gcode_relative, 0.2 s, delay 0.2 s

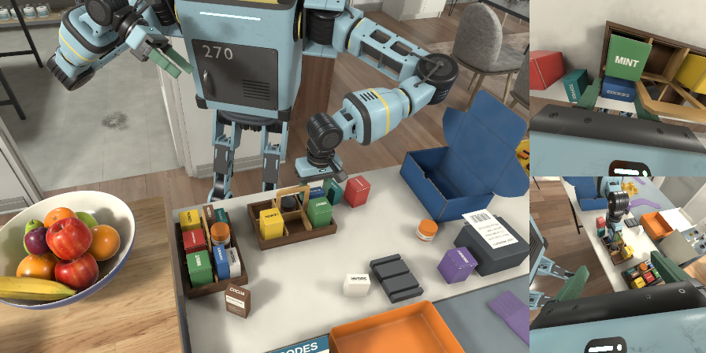R 351 -43 394, 8 81 -58, 91 18 38, 110. L 358 306 80, 0 -1 -100, 52 -86 1, 56. Base. Camera 1069 342 786, -71 -18 -68, -25 97 1

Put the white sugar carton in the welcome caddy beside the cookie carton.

T2 G91 G1 X0.0 Y0.0 Z39.0
